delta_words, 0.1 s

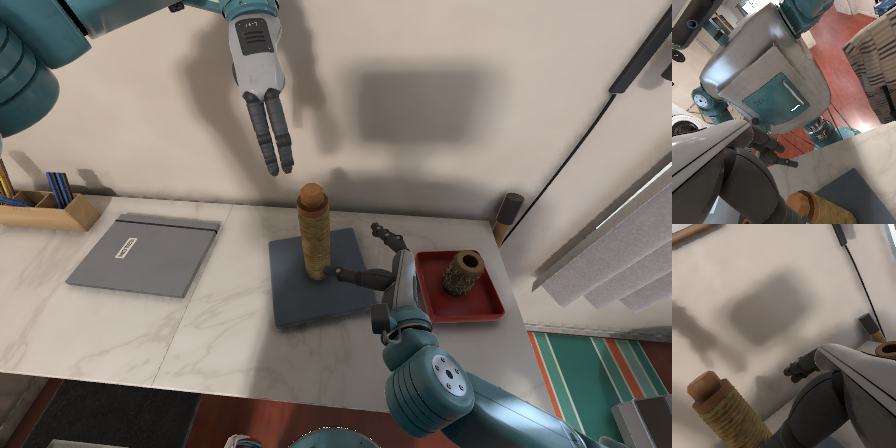R 32 378 263, -68 29 67, 70 1 71, 96, tips 16 -12 123, 21 105 125, 4 106 126. L -93 222 336, 0 100 0, -34 0 94, 96, tips 15 8 124, 21 -103 125, 4 -102 125. Base. Head 5 50. Camera 582, 0 77 64, 100 0 0

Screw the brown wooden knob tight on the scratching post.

R right 1 near 1 tipaway 0t500499500i500501500m500500500 L left 17 up 14 away 2 ccw 3t500504499i500498500m500496500 B500500500
